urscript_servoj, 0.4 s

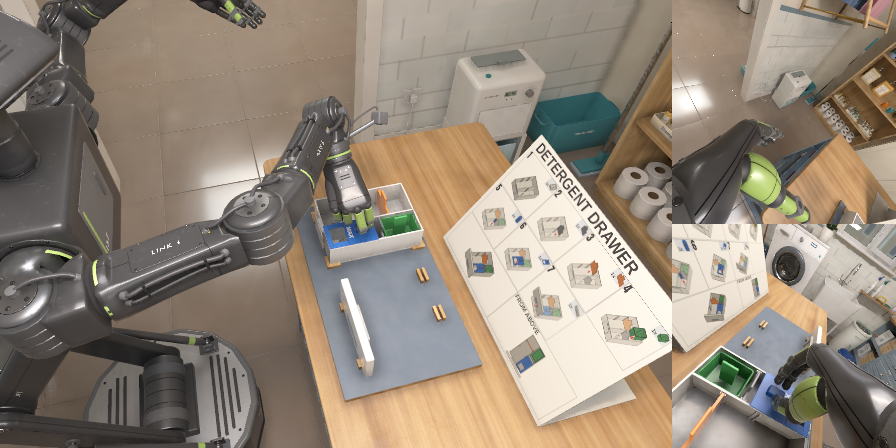R joints 96 -6 -99 57 72 -115 148, 559 -29 103, 15 -4 -99, 3 -100 4, 12, tips 16 31 124, 23 59 125, 7 59 125, -10 43 56, -22 42 51. L joints 108 97 -74 116 -94 76 -69, 430 431 308, 61 -59 -52, -43 -80 40, 96, tips 15 12 123, 21 -106 124, 4 -106 125, -13 -107 122, -28 -104 102. Torso joints 406. Base. Camera 348 -645 892, 16 61 -78, 97 -25 0
servoj([1.6693, -0.0987, -1.7318, 0.9877, 1.2634, -1.9993, 2.5753]) # right
rq_move(222) # right
set_thumb([0.016, 0.031, 0.124]) # right
set_index([0.023, 0.059, 0.125]) # right
set_middle([0.007, 0.059, 0.125]) # right
set_ring([-0.010, 0.043, 0.056]) # right
set_little([-0.022, 0.042, 0.051]) # right
servoj([1.8934, 1.6973, -1.2856, 2.0278, -1.6325, 1.3287, -1.2011]) # left
rq_move(0) # left
set_thumb([0.015, 0.012, 0.123]) # left
set_index([0.021, -0.106, 0.124]) # left
set_middle([0.004, -0.106, 0.125]) # left
set_ring([-0.013, -0.107, 0.122]) # left
set_little([-0.028, -0.104, 0.102]) # left
set_torso([0.406])
set_base([0.000, 0.000, 0.0000])

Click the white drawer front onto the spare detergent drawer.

servoj([1.7912, 0.1487, -1.7908, 1.4168, 1.2799, -1.8607, 2.5258]) # right
rq_move(157) # right
set_thumb([0.016, 0.020, 0.124]) # right
set_index([0.023, 0.072, 0.125]) # right
set_middle([0.007, 0.072, 0.125]) # right
set_ring([-0.010, 0.041, 0.062]) # right
set_little([-0.021, 0.040, 0.056]) # right
servoj([1.8944, 1.6941, -1.2836, 2.0275, -1.6331, 1.3323, -1.1988]) # left
